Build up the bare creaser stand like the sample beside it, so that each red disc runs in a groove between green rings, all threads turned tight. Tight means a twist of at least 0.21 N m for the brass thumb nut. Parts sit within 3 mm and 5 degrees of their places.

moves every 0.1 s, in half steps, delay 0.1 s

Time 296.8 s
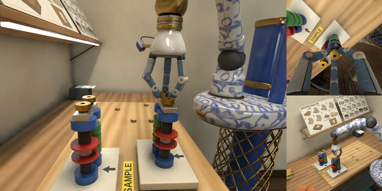C514 R515523353500600500597500523023t500481646i518509647m483509647e566433410

R500498500499610501500
R500500500500612500500
R500500500500612500500
R500500500500612500500
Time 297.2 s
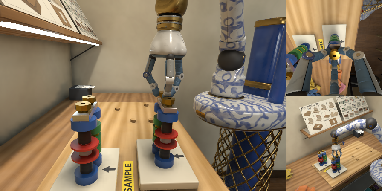C514 R515523353500600500584500445023t500481646i519509647m484510647e570433407

R500498500500612500500
R501498499500612500500e520504480
R501500499500612500500t500511495i482494491m514492493
R501498499499610501500
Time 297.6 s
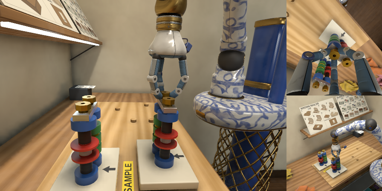C514 R515523353500600500516500401023t500480646i518509647m483509647e573434404

R501498499499610501500
R501498499500612500500
R501498499500612500500
R501498499499610501500e520508480
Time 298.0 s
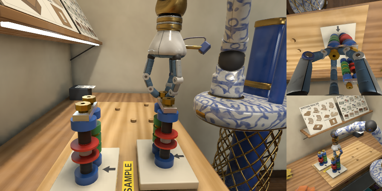C514 R515523353500600500440500420023t500480646i517509647m482508647e576435400

R501498499499612501500
R500498497500612500500
R500498497500612500500
R500498497499610501500i485493493m517493492
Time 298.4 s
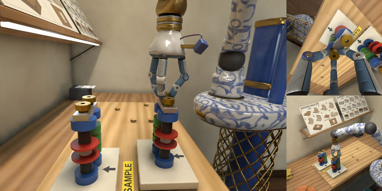C514 R515523353500600501401500490023t500480646i517510647m482508647e579437396

R500498497499612501500e521510476
R500498497499610501500
R500498497500612500500
R499498499500612500500
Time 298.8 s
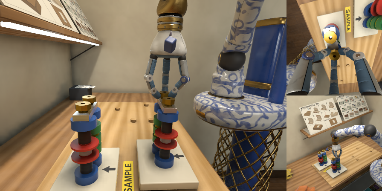C514 R516523353500600500425500566023t500481646i517510647m482509647e583439392

R499498499499612501500
R499498499499612501500e520520475
R499498499499610501500
R499498499500612500500
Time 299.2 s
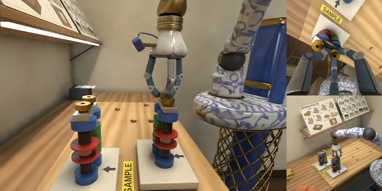C514 R515524353500600500497500600023t500482646i518510647m482510647e587442387

R500498500500612500500
R500498500500610500500
R500498500500606500500e516528473
R500498500500566500500t500509496i482492492
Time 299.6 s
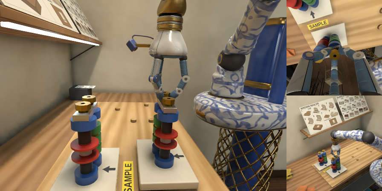C514 R515524353500600500571500571023t500482646i518510647m483510647e590447382

R500498500
R499498501500504500500
hold
Rt500507497i486495494m511494495
R500496500t500502499i495498498m504498498
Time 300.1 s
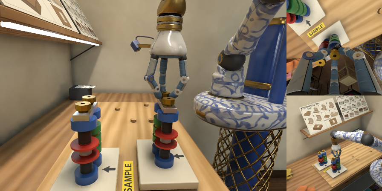C514 R515524353500600500583500555023t500482646i519510648m484510647e591450379

R500494500t500499500i501500500m499500500
R500488500t500499500i501501500m499500500
R501482501500492500500t500498500i501501500m499501500
R501484501500454500500t500498500i501501500m499501500
